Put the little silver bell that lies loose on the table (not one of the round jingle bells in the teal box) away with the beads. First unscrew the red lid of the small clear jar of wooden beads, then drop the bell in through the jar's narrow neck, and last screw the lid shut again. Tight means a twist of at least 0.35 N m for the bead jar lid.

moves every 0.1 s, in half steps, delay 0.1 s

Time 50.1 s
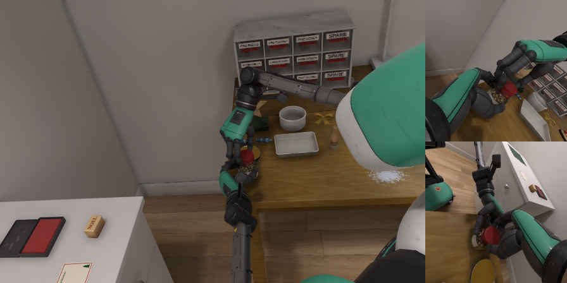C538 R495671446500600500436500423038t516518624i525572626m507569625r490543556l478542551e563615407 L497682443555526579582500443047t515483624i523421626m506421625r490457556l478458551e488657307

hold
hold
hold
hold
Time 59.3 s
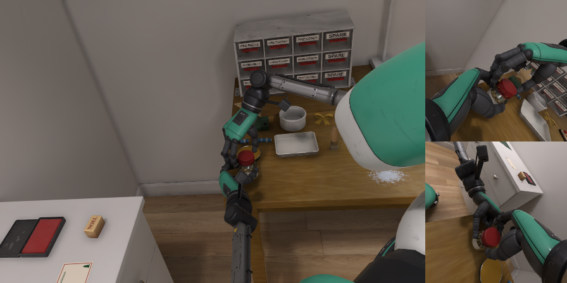C538 R495672446500600500424500435063t515508624i524586626m506586625r490541566l479539560e573620410 L497682443556526579582500443046t514483624i524422626m506422625r490457556l478458551e488657307

hold
Lt506451480
hold
hold
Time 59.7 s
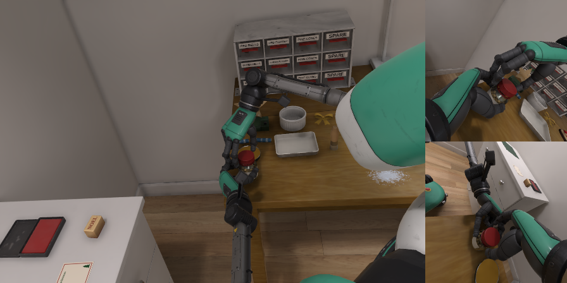C538 R495672446500600500427499432063t515508624i524586626m506586625r490541566l479539560e572620410 L497682443555526579582500443046t514483624i524422626m506422625r490457556l478458551e488657307

hold
hold
hold
R503500499500496500500t500501500m500499500
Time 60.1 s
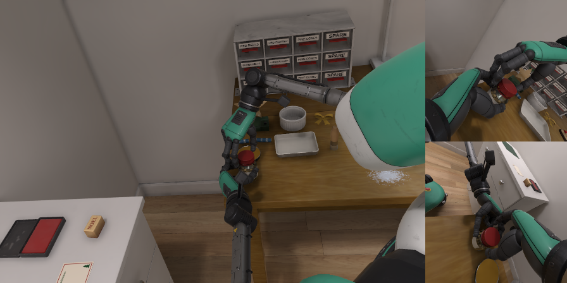C538 R495672446500600500427500432063t515508624i524586626m506586625r490541566l479539560e572620410 L497682443555526579582500443046t515483624i524422626m506422625r490457556l478458551e488657307

R504500501500494500500t500505500i500496499m500495500
R503500499500492500500i500496500
R503498499t500505500i500495500m500495500
R501498498500496500500t500504500i500495500m500495500
